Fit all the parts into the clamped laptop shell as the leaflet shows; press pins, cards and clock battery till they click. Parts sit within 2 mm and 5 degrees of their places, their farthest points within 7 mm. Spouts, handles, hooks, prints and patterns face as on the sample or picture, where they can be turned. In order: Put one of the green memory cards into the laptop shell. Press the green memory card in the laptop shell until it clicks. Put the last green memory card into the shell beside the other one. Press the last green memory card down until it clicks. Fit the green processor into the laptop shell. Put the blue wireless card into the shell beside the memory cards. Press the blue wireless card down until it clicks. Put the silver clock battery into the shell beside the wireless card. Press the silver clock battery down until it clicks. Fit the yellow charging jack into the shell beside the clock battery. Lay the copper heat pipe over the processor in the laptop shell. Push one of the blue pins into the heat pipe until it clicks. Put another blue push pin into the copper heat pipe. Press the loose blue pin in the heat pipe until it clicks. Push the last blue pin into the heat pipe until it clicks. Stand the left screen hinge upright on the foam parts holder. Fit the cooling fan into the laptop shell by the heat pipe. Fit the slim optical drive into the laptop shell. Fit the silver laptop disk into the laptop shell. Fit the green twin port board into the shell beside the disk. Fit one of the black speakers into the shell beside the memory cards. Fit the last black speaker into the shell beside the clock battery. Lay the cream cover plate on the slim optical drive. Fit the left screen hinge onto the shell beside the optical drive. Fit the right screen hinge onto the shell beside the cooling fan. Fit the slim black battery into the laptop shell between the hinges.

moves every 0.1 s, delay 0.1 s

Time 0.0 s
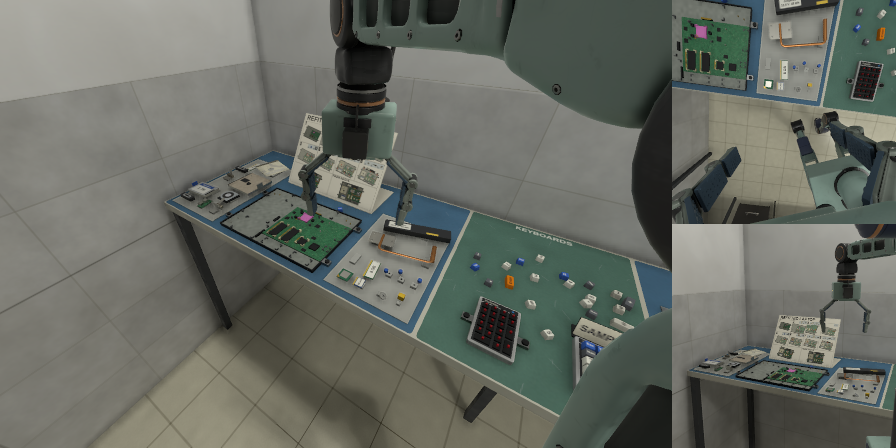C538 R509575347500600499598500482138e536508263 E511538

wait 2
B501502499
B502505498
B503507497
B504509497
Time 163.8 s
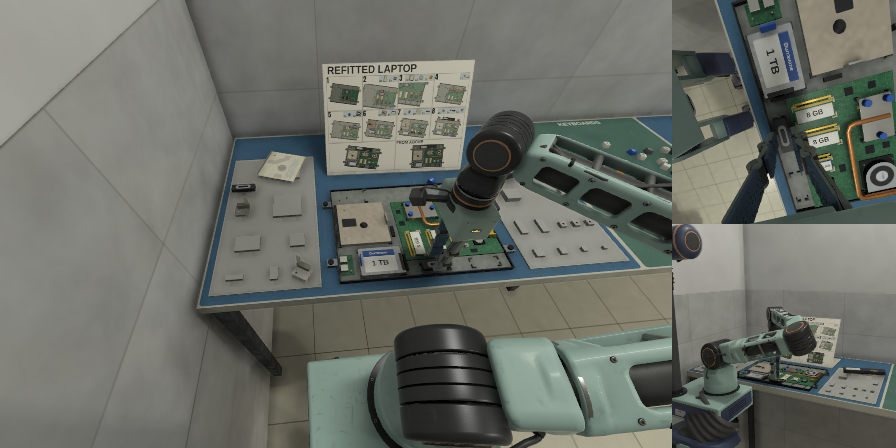C552 R552628327499600498490502600023e618566271 E494552

R456493523e484481555
R453497523e479481555
R452499523e474481553
R453499524501500501500e471485550
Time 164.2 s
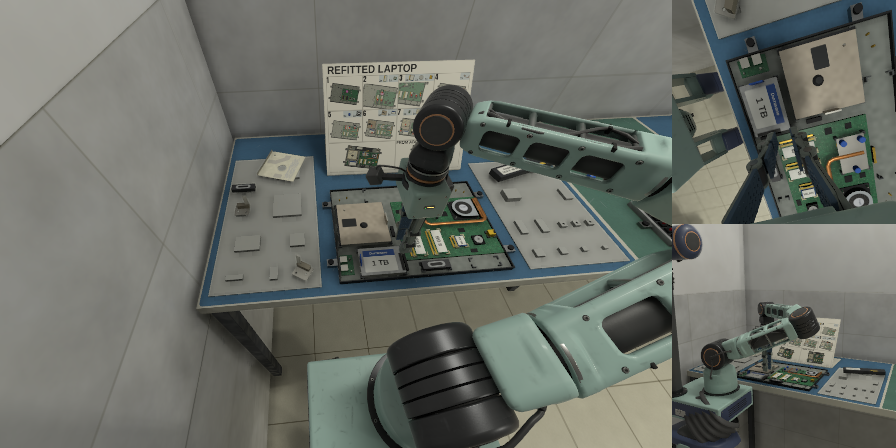C552 R532626337500600497490503599023e608557295 E494552

R452499524e469488548
R453499524e466490545
R452499525e463491542
R453499524501500501503e461494539
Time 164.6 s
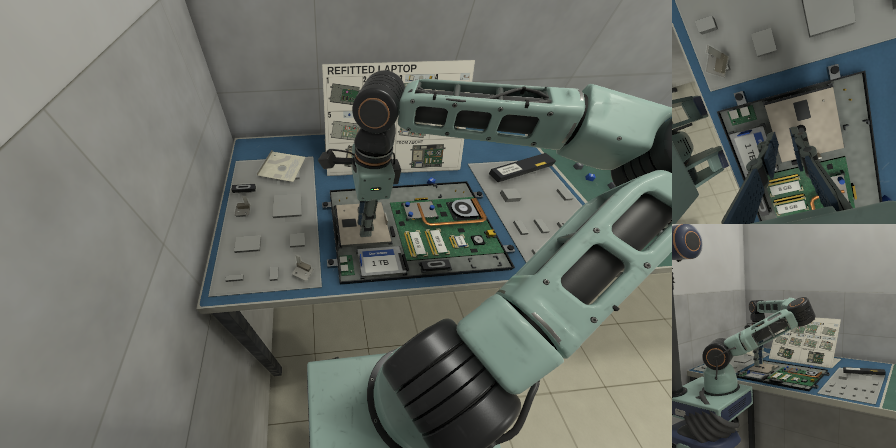C552 R514626346500600497490503599023e597552311 E494552

R453499523e460496536
R452499524e458498533
R453499524e457500530
R454498524e457502527
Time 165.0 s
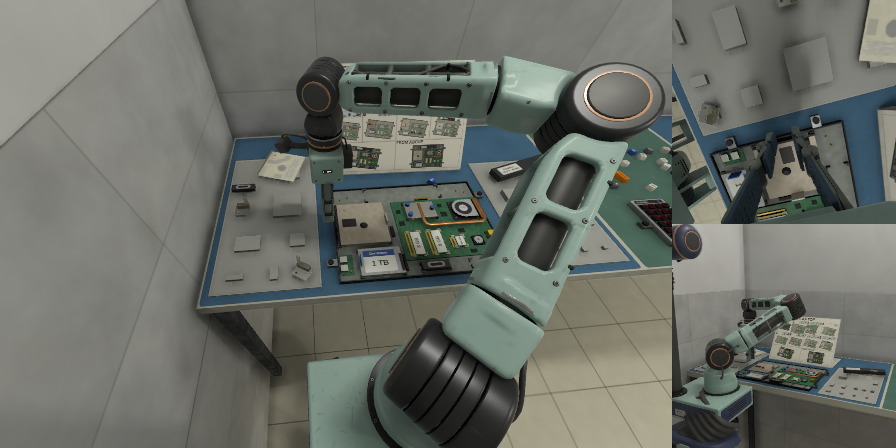C552 R491625357500600497490503600026e573550330 E494552

R453498524e456504525
R453499524e455505522
R453499524e453506519
R454499524e453507516
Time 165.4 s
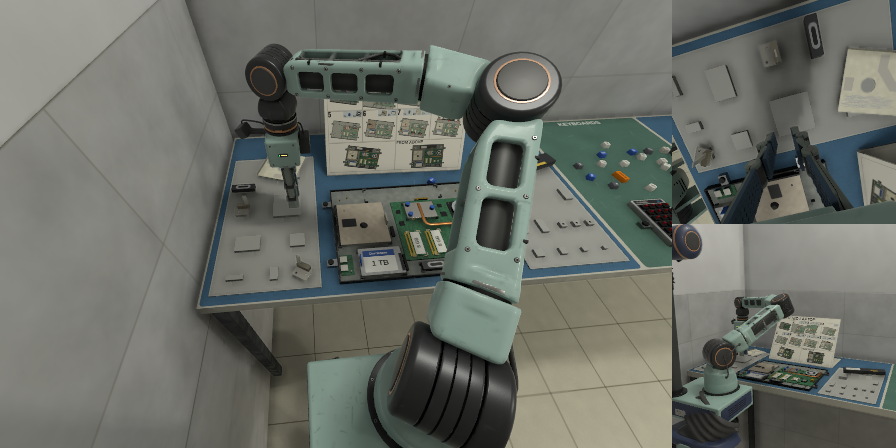C552 R472625366500600497490503600026e558552338 E494552

R453499524e452509513
R454499524e451510510
R455500523e450512508
R457501522e451512505
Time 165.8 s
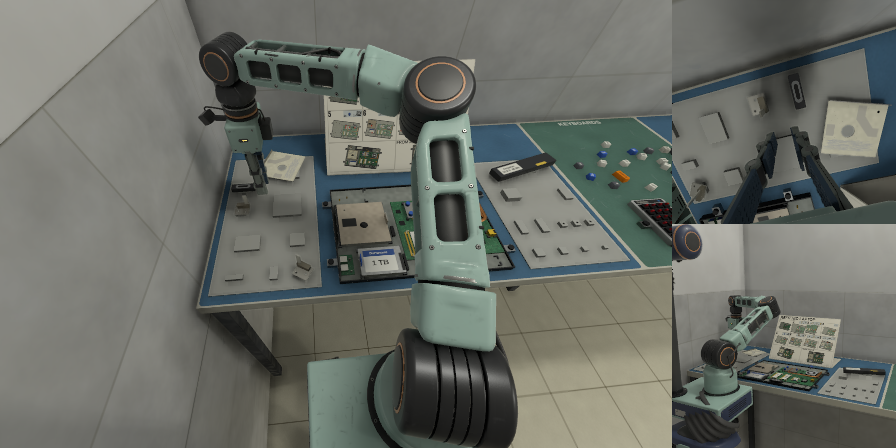C552 R449624378500600497490503599026e530557345 E494552

R465505518e459512502
R475509514e471512501
R488511509
R497510504
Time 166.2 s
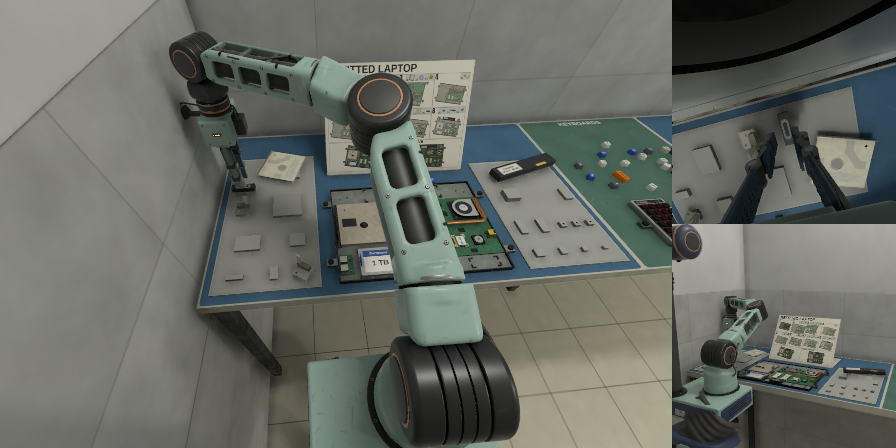C552 R438627383500600497490503599026e517561345 E494552

R501506501
hold
hold
hold
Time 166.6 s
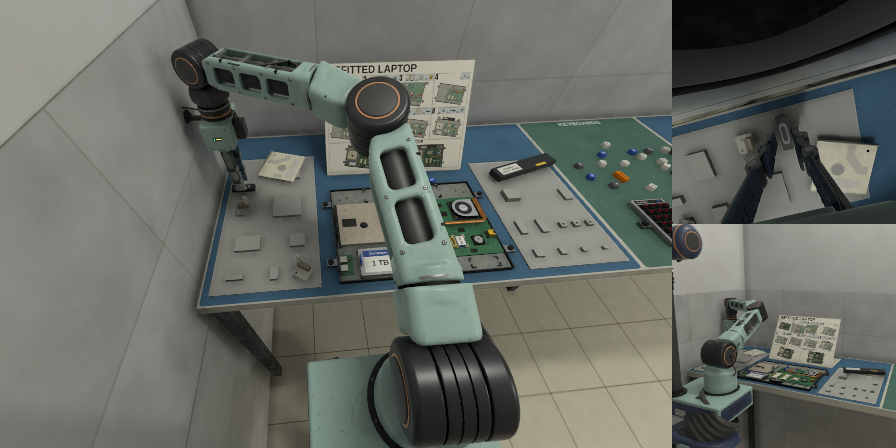C552 R438629384500600498490502600026e516562346 E494552

R499505500501501500500
R499510500
R500509501
R500505501
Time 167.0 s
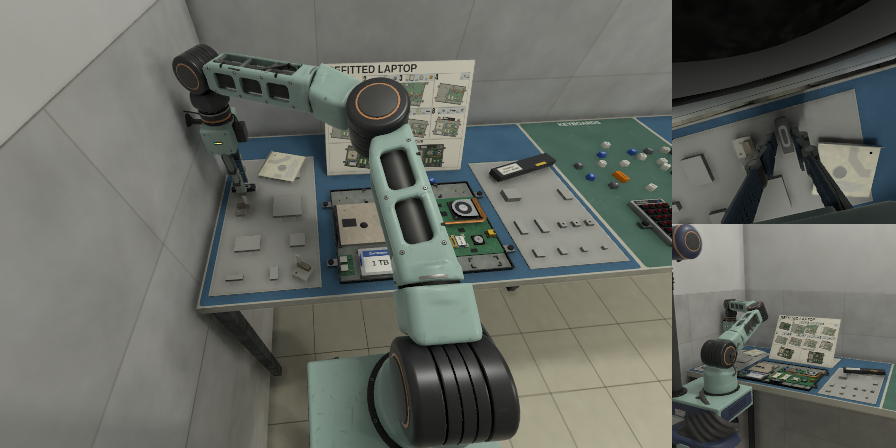C552 R438632384500600499491501600026e517563346 E494552

R500502500
hold
hold
R500500500500500500484
